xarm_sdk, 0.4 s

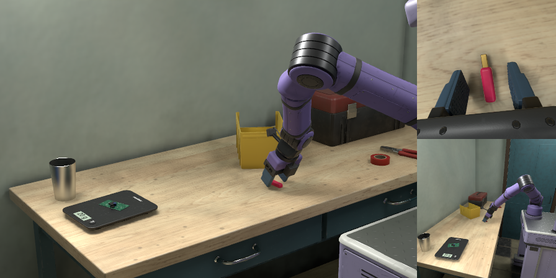R 769 123 26, 50 0 -86, 2 -100 1, 54. Camera -726 1382 793, 78 -54 -31, -57 -82 -2
arm.set_servo_cartesian([768.7, 123.4, 25.7, 179.2, -30.2, 1.4])
arm.set_gripper_position(487)

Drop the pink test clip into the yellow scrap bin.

arm.set_servo_cartesian([768.5, 124.1, 24.7, 179.3, -30.2, 1.4])
arm.set_gripper_position(125)
